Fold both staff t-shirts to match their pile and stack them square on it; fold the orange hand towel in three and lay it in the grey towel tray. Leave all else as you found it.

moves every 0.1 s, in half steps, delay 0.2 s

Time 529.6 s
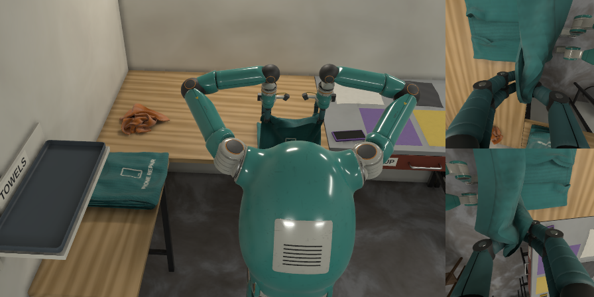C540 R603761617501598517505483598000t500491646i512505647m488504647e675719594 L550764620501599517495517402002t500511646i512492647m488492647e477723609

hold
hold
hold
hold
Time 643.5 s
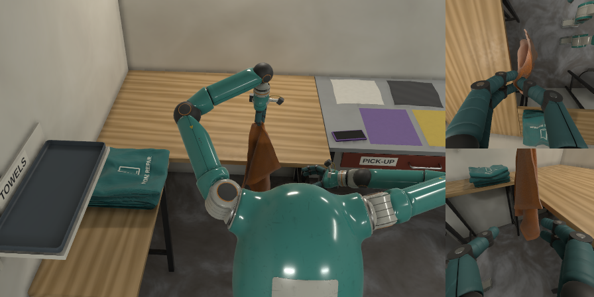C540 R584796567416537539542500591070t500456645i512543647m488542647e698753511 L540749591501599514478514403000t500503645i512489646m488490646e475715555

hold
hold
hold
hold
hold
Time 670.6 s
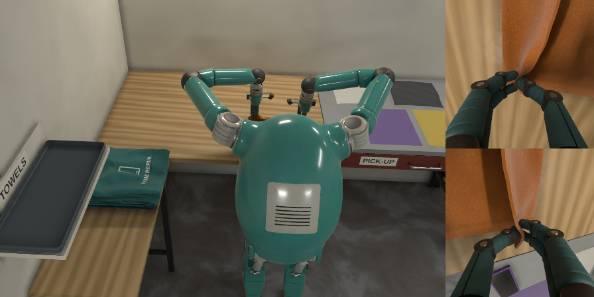C540 R599803676501594534505466594000t500493646i512507648m488505647e669729641 L544806683500599516495516401000t500503645i512489646m488490646e472741652

R498518482503500499500 L499516487
R500518486504500501500 L500514488
R500516488 L499512490
R501510491 L499508494502500501500
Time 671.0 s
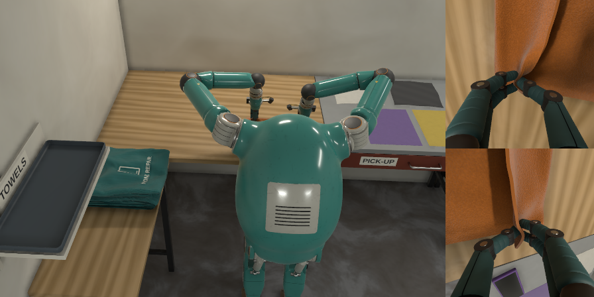C540 R599807672502593537505463593000t500494646i512507648m488505647e669731642 L544809680501599517495517402000t500503645i512489646m488490646e471742652

hold
R500502500501500498500
R500500500
hold
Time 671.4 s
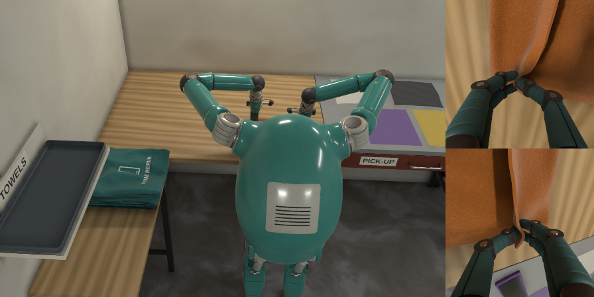C540 R599809671502593537505463593000t500494646i512507648m488505647e669732642 L544810680501598517495517402000t500503645i512489646m488490646e471743652

hold
hold
L501500498
hold
hold
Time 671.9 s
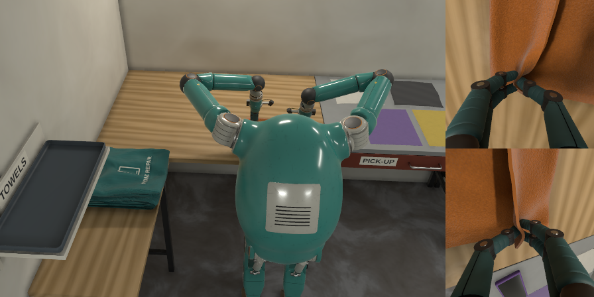C540 R599809671502593537505462593000t500494646i512507648m488505647e669732642 L544810680501598517495517402000t500503645i512489646m488490646e471743652

hold
R500502500497500501500 L499500497498500499500
R498502499493500500500 L499502494496500499500
R498502499490500501500 L500502493493500500500
R498502499490500501500 L500502493492500502500
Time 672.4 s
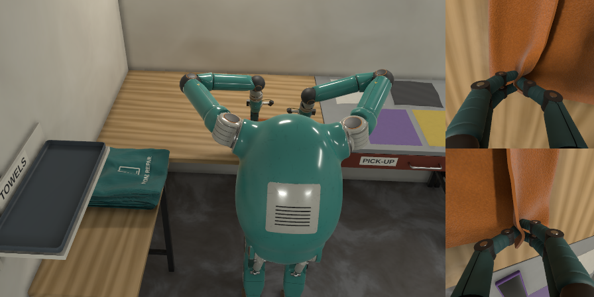C540 R599809671502594534505466594000t500493646i512507648m488505647e669732642 L544810679501599515495515401000t500503645i512489646m488490646e471743652

R499504497490502501500 L500504493490500501500
R498504499490502501500 L500504493491500499500
R498502499490500501500 L500502493493500500500
R498502499492500502500 L499502494494500501500
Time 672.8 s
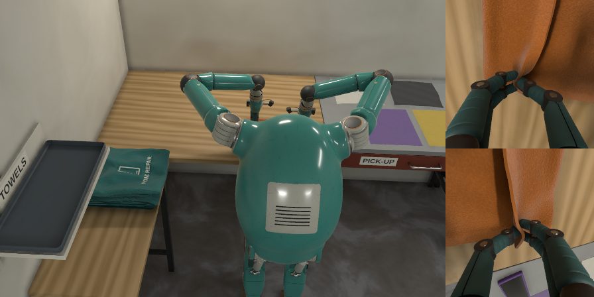C540 R598810670502596527506473596000t500493646i512507648m488505647e668732642 L544811677501600509495509401000t500503645i512490646m488490646e471744652

hold
hold
hold
R500500500498500499500t500522487i500481490m500482490 Lt500480487i500516492m500515493
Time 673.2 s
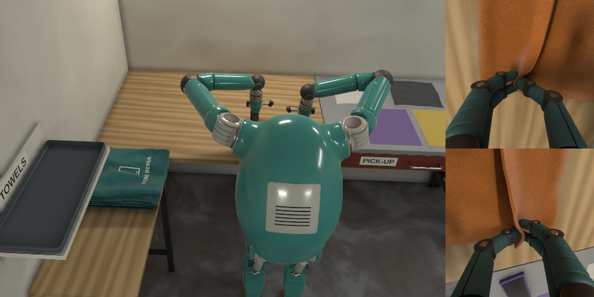C540 R598810670501597524506476597000t500493646i512507648m488505647e668733642 L544811676500600507495507400000t500503645i512490646m488490646e472744652

R500500500496500499500t500506495i500496496m500497496 L501502498498500499500t500497495i500504496m500503497
R500500500493498500500t500487499i500513499m500514499 L499502497497500501500t500517500i500490500m500489501
R499500497492498502500t500480500i500519499m500519499 L499502497497500501500t500521500i500485500m500484501
R499500497492500502500t500478501i500521500m500522500 L501500498496500499500t500525501i500483501m500482501
R501500498491500499500t500487501i500512501m500513501 L501500498496500499500t500514501i500490501m500489501
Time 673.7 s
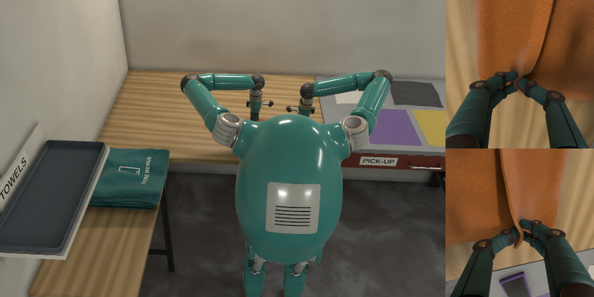C540 R598810670501598520505480598005t500489644i512511646m488511646e668733642 L544811676500600506495506400006t500510644i512486645m488486645e472744652

R500500500491500499500t500496500i500505500m500505500 L499502497497500501500t500506500m500496500
R498500499490500501500e493496503 L499502497497500501500
R499502497490500501500m500499500 L499502497496500499500t500499500m500501500
R501500498493500500500 L498500499496500499500i500501500
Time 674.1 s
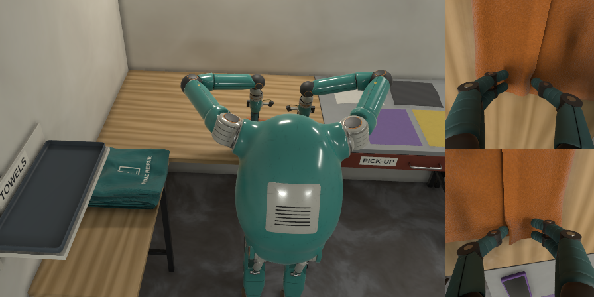C540 R598810669501599513505487599037t500472645i512526647m488526646e668733643 L544812675500600503495503400037t500528645i512473647m488473646e472745653

R500500500493500500500 L498500499497500501500
L501502498
R501500498497500501500 L501502498499500502500
R501500498
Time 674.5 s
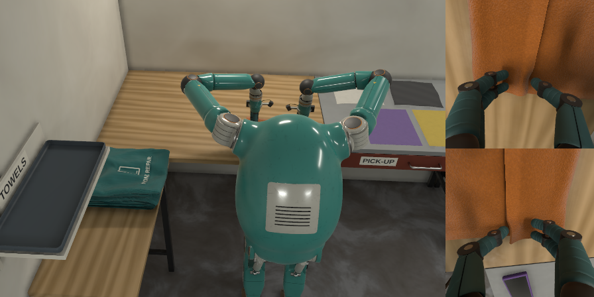C540 R598810669501600508505492600036t500473645i512526646m488526646e667733643 L544812675500600501495501400036t500527645i512474647m488474646e472745653

hold
hold
R497498501498500499500 L502496501
R496494502496500499500 L503490499
R496490502493500500500 L504486498e504486501
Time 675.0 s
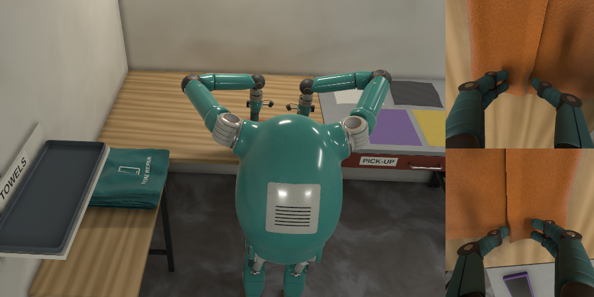C540 R598810669501600507505493600036t500473645i512526646m488526646e667733643 L544812675500600500495500400036t500527645i512474647m488474646e473745653

R494490501493500500500 L504486498
R494492501493500500500 L506488499
R494494501493500500500 L503490499
hold
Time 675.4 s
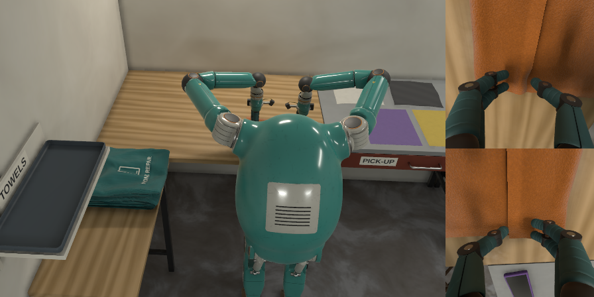C540 R597808669501600502505498600036t500473645i512526646m488526646e665733644 L544809674500600500495500400036t500527645i512474647m488474646e473743653

L500498500
hold
hold
B495500500
B483500500
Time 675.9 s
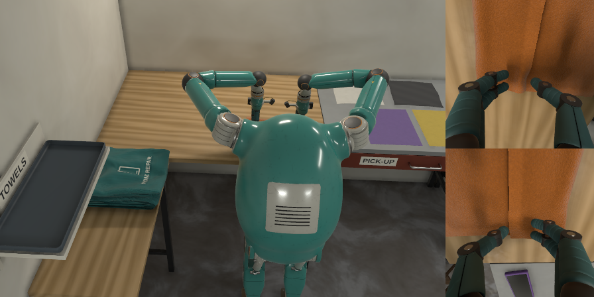C540 R597808669501600500505500600036t500473645i512526646m488526646e665733644 L545808674500600500495500400036t500527645i512474647m488474646e473742653

B468500500
B455500500
L500496493501500498500 B449500500
B452500500
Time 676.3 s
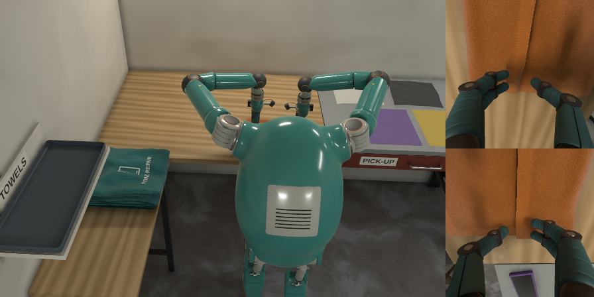C540 R596808660501600499505501600036t500473645i512526646m488526646e664733632 L544808666500600500495500400036t500527645i512474647m488474646e473742641

B464500500
B481500500
hold
hold
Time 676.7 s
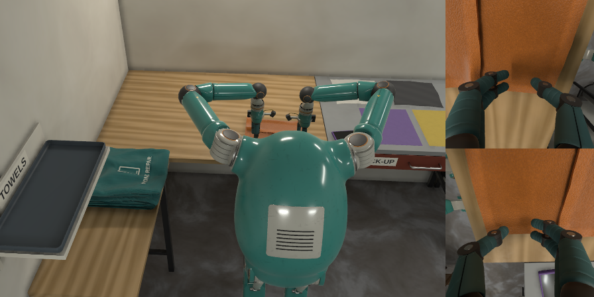C540 R595807640501600500505500600036t500473645i512526646m488526646e663733616 L543808645500600501495501400036t500527645i512474647m488474646e472742625

hold
hold
hold
hold
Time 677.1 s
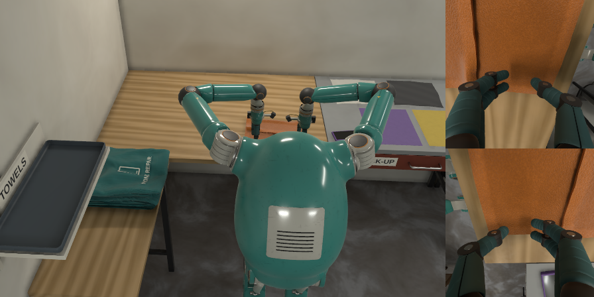C540 R595808642501600500505500600036t500473645i512526646m488526646e663733617 L543808647500600500495500400036t500527645i512474647m488474646e472742626

hold
R499506504 L501506503
R497510508 L501512506
R498514511 L502518511
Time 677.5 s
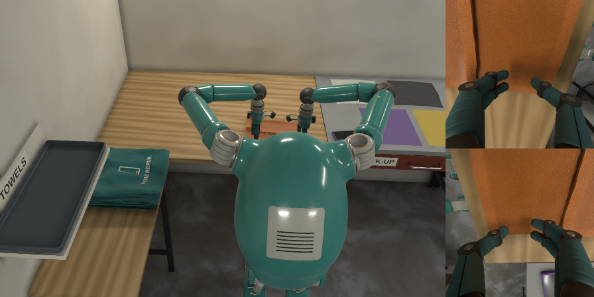C540 R595808642501600500505500600036t500473645i512526646m488526646e663733617 L543808647500600500495500400036t500527645i512474647m488474646e472743625

R498516513 L504518512
R498516513 L503518509
R498512511 L502516508
hold
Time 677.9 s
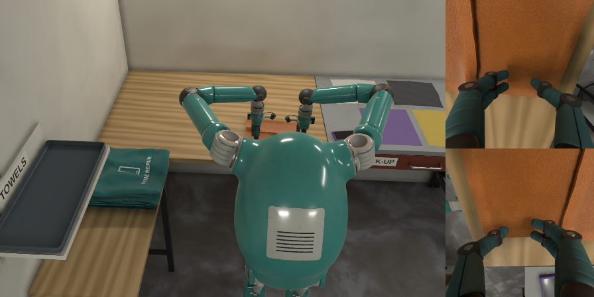C540 R594811644501600500505500600036t500473645i512526646m488526646e662735618 L544812649500600500495500400036t500527645i512474647m488474646e473745626

R500502500
L500500500
R500500500
hold
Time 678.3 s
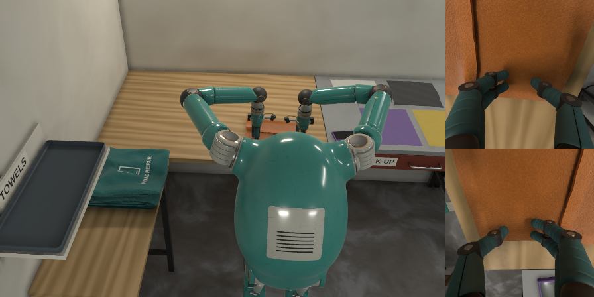C540 R594812645501600500505500600036t500473645i512526646m488526646e662736618 L544813650500600500495500400036t500527645i512474647m488474646e473745626

R500502500 L500502500
R500504500 L500504500
R500504500 L500504500
R500504500 L500504500
R500504500 L500504500
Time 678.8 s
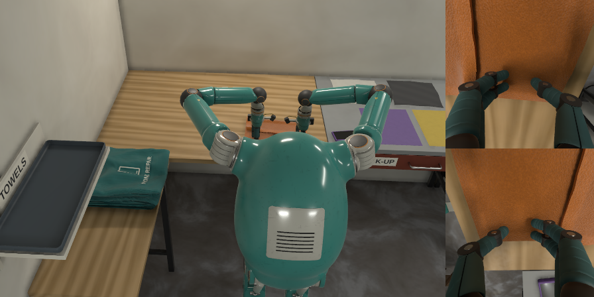C540 R594813645501600500505500600036t500473645i512526646m488526646e661736618 L544814650500600500495500400036t500527645i512474647m488474646e473746626

R500504500 L500504500
R500504500 L500504500
R500504500 L500506500
R500504500 L500506500
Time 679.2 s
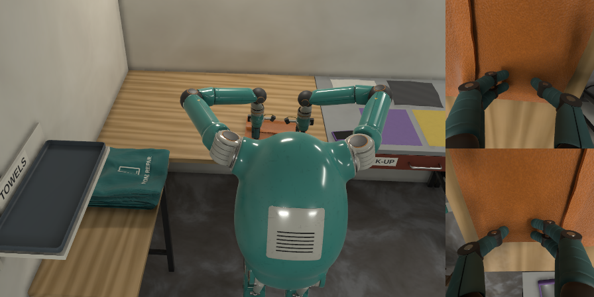C540 R594813645501600500505500600036t500473645i512526646m488526646e661736618 L544815650500600500495500400036t500527645i512474647m488474646e473746626

R500504500 L500504500
hold
hold
hold
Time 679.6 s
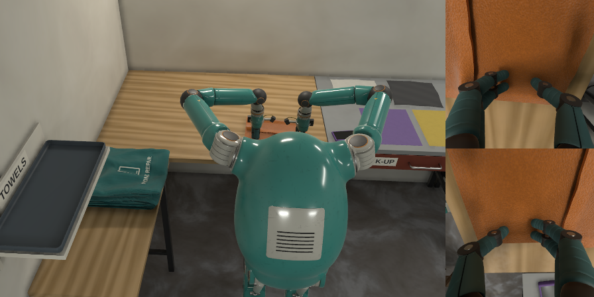C540 R594814645501600500505500600036t500473645i512526646m488526646e661737619 L544816650500600500495500400036t500527645i512474647m488474646e473747626

R500502500 L500502500
L500504500
R500504500 L500504500
L500506500
R500504500i500499500
Li500499500
hold
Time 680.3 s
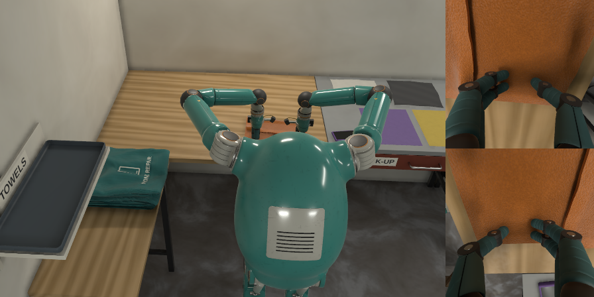C540 R594815645501600500505500600036t500473645i512526647m488526647e661737619 L544816650500600500495500400036t500527645i512474646m488474646e473747626

Rm500501501
Ri500500501
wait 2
R499504497499500502500 L499504497t500500501
R500504493 L500504493
R500502488i500499500 L500504488
R500504486 L498504484
R500504486 L498504484t500502500
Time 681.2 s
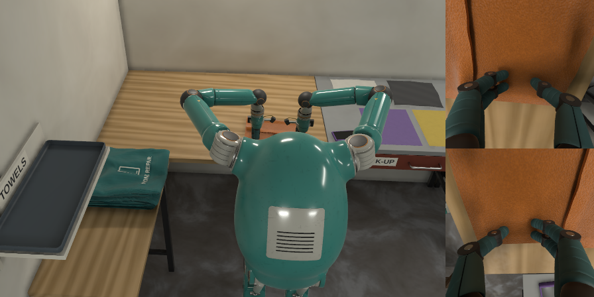C540 R594814644500600500505500600036t500473645i512526647m488527647e662737618 L544816649501600500495500400035t500526646i512473646m488474646e473747626

R500504486 L499504483
R499504483 L498504482t500503500
R499504483 L498504482m500500501
R500504481 L497504479i500501501
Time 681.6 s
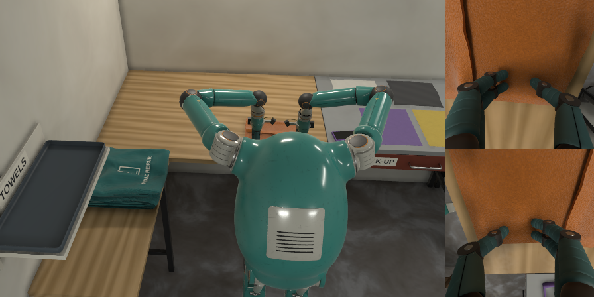C540 R594814641500600500505500600037t500473645i512526647m488527647e663737618 L544816646500600501495501400036t500526645i512473646m488474646e472747626

R500504481m500499499 L498504477
R499504480i500499499 L498504477m500501500
R499504480 L500506478i500501500
R500504478 L498506477
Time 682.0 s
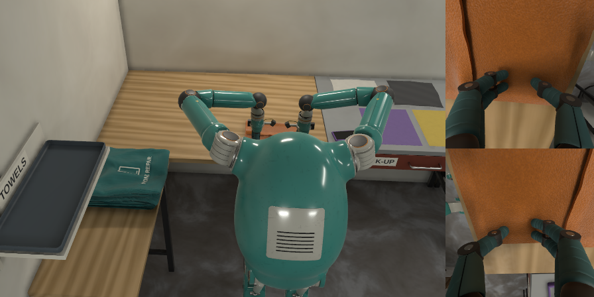C540 R594815637500600500505500600036t500473645i512526647m488526646e663737617 L544816642500600501495501400036t500527645i512473647m488473647e471747625

R502502479i500499500 L498504477m500501500
R500502481 L498504477
R500504481 L497504479
R499504480m500500501 L497504479i500501499m500502500
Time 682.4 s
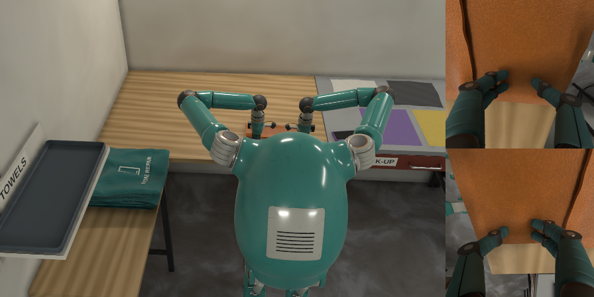C540 R594815634500600500505500600036t500473645i512526646m488526646e664736617 L544816638500600501495501400036t500527645i512474647m488474647e470747625

R499504480 L499504480
R499504483t500499501 L499504480
R499504483 L499504480
R501504484 L498504482
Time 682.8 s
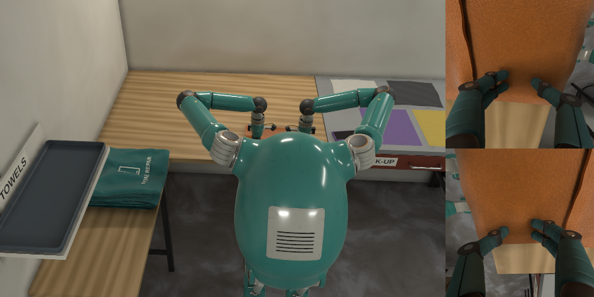C540 R593815630500600500505500600036t500473645i512526646m488527647e665736617 L543816634500600501495501400036t500527645i512474646m488474647e469747624

R501504484m500499500 L498504484
R500504486 L498504484
R499504487m500498500 L500504486
R499504490i500499501 L500504488m500501499
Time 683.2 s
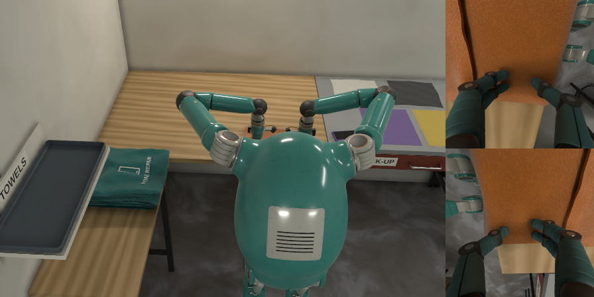C540 R593815627500600500505500600036t500473646i512526646m488527647e665736616 L543816630500600501495501400036t500527645i512474646m488474647e469747624

L500504493
Rt500499500
Lt500501501
Ri500499500
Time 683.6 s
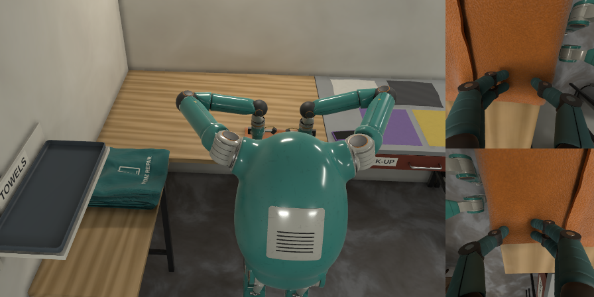C540 R593815626500600500505500600036t500473646i512526647m488526647e665736616 L543816629500600501495501400035t500527645i512474646m488475646e469747624

Lm500500501
Lm500499501
Li500500501
Rt500500499
Rm500500501 Lt500502500
R501502498i500499499 L498502499
R501496498 L498496499
R501490498 L498490499
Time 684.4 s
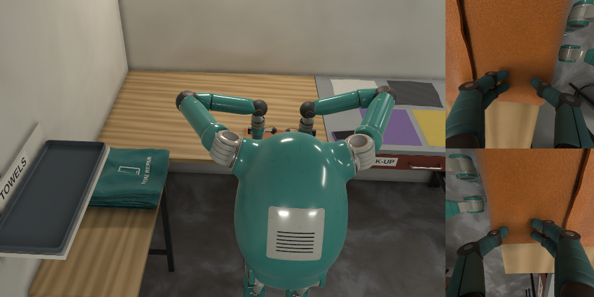C540 R593815626500600500505500600036t500473645i512526647m488526647e665736616 L543816629500600500495500400036t500527646i512474647m488475646e469747624

R501482498t500500501 L497482501499500502500m500499500
R502476501i500501500m500500499 L497476501t500499500i500500499
R501476503 L497476501
R502480501 L497482501
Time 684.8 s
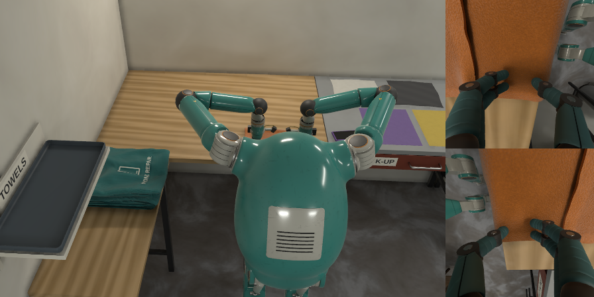C540 R594810626500600500505500600036t500472646i512525646m488525647e666734616 L543812629500600500495500400037t500528646i512474647m488474647e469745624

R502490501498500499500 L497490501
L500496500m500501500
hold
R498500499
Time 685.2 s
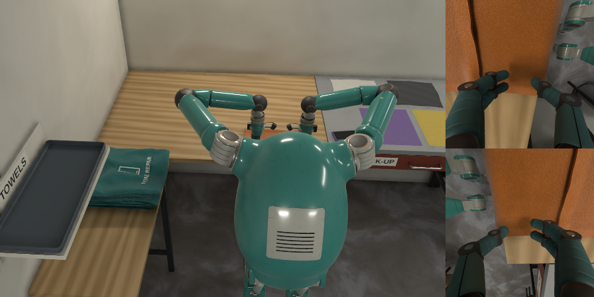C540 R594809626500600499505501600036t500473646i512526646m488526647e666733615 L542810629500600500495500400036t500527646i512474646m488474647e468744624

hold
B495500500
B484501500
B471501500
B458502500
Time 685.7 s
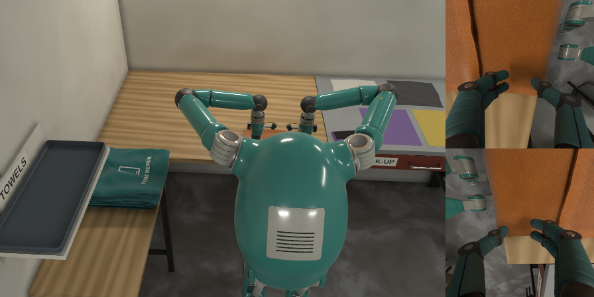C540 R594809625500600499505501600036t500473646i512526646m488526647e665733613 L542810628500600499495499400036t500527646i512474646m488474647e468744621

B449502499
B442502499
B438502499
B435503500
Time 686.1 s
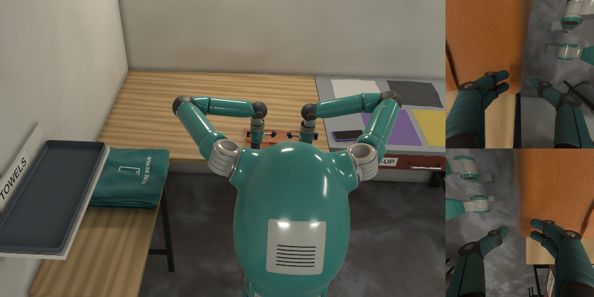C540 R592808606500600499505501600036t500473646i512526646m488526647e664733592 L540810609500600500495500400036t500527646i512474646m488474647e466744601

B436503500
B439503499
B445502499
B454502500
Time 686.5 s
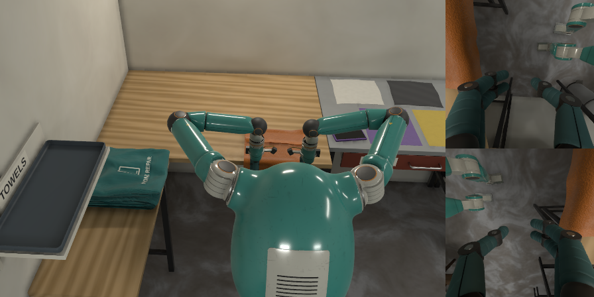C540 R589808578500600499505501600036t500473646i512526646m488526647e661733564 L538810581500600500494500400036t500527646i512474646m488474647e463744573

B464501500
B476501500
B488501500
hold
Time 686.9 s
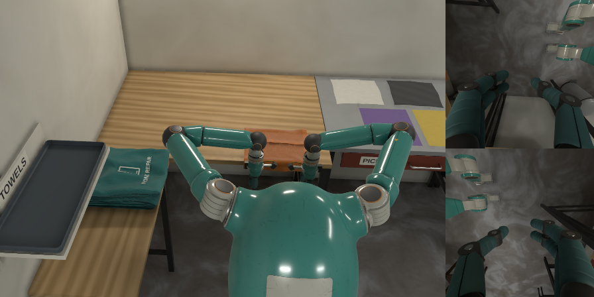C540 R587808558500600500506500600036t500473646i512526646m488526647e659733548 L536810561500600500494500400036t500527646i512474646m488474647e462744557

L499502504
hold
hold
hold
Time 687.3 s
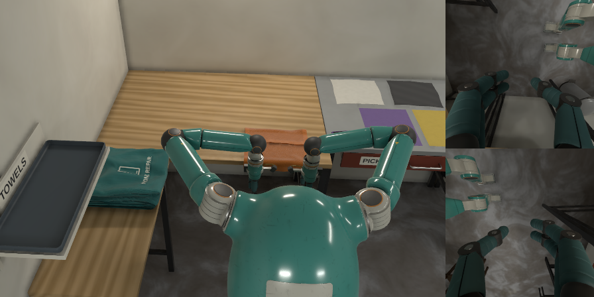C540 R587809558500600499506501600036t500473646i512526646m488526647e659733547 L536810561500600500494500400036t500527646i512474646m488474647e462744556

hold
hold
R501502506507500500500t500495500i500506501m500506500 L501504506507500500500t500506500i500494500m500494500
R502504511514500500500t500486500i500515501m500515500 L501506510514500500500t500514500i500486500m500486500
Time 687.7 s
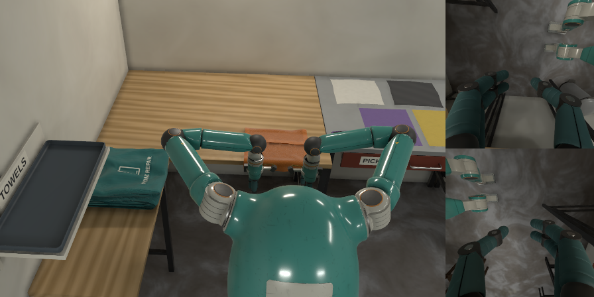C540 R587808558500600499506501600036t500473646i512526646m488526647e659733547 L536810561500600500494500400036t500527646i512474646m488474647e462744556

R503506514520500499500t500478500i500522500m500522500 L501506513518500498500t500522500i500478500m500478500
R502508516520500499500t500478500i500522500m500523500 L502508516521500497500t500522500i500478500m500477500
R503508517523500498500 L502508518523500498500
R505510518524500499500 L502510518524500499500
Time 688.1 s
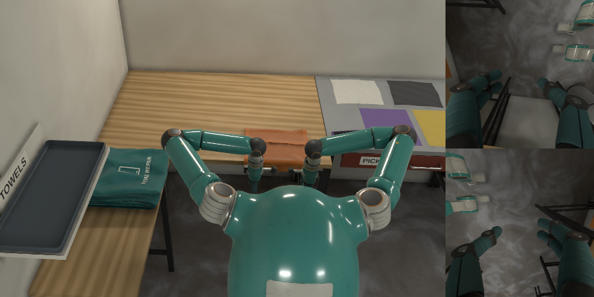C540 R588810561501599512506488599074t500454646i512545647m488545647e659733547 L536811564501599512495513401074t500547646i512455647m488455647e461744556

R504510519526500498500 L501512520524500499500
R503510521526500498500m500501500 L501512520527500499500
R503510521528500497500 L500512522527500499500i500499500
R505512522530500498500 L503512521530500498500
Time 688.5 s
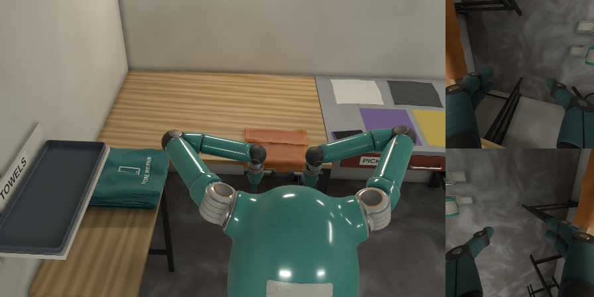C540 R589812566502595530505470595089t500447646i512552647m488553647e659734548 L536814569501595531495531405089t500554646i512448646m488447647e462746556

R505512522530500498500e493512507 L503512524530500498500
R503512524530498498500e490514508 L503514524530500498500
R505512525532498499500e488524507 L503514524533500498500
R505514525532500499500e492528509 L502514523533500498500
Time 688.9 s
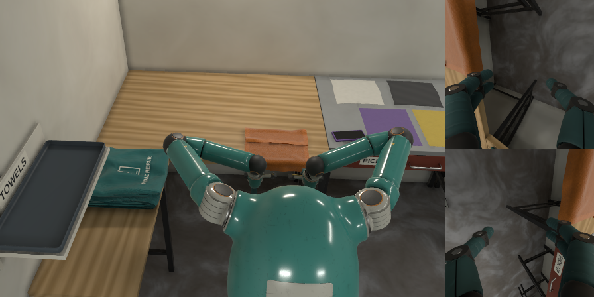C540 R589814572503585553504447585089t500446646i512552647m488553647e657737549 L537816575502585553495553416089t500554646i512447646m488447647e463751557

R505512525533500498500 L502512526533500498500
R505512525533500498500 L502514526532500499500e511530505
R502512526532500499500 L502514526532500499500e514528504
R502514526530500498500 L502514526531500497500e512532500
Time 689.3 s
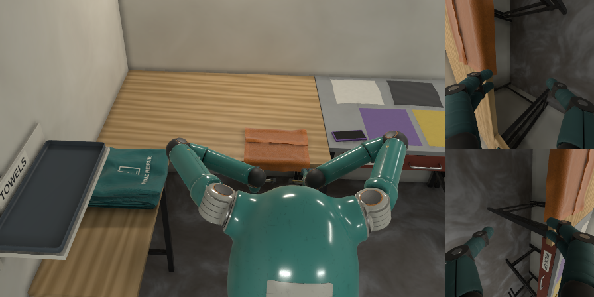C540 R590816577504572570504430571089t500446646i512552647m488553647e655744551 L537819580503572570496570429090t500554646i512447646m488447647e466758558

R504514527530500498500 L503516524531500497500e512534500
R505512525530500498500 L502514523530500498500
R505512522530500498500 L502512523529500500500
R505512522528500497500 L502514523527500499500
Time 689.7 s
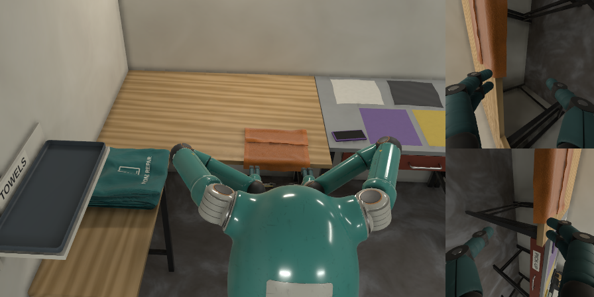C540 R591818583505554584503416554089t500446646i512552647m488553647e652752552 L538821586504554584497584446090t500554646i512447646m488447647e468764558

R503512521526500498500e484528506 L503512521526502498500
R503510521524498499500e483526503 L501512520526502498500
R502510518524498499500e486526503 L502512518523500498500
R504510519523500498500e486526503 L502510518522500500500
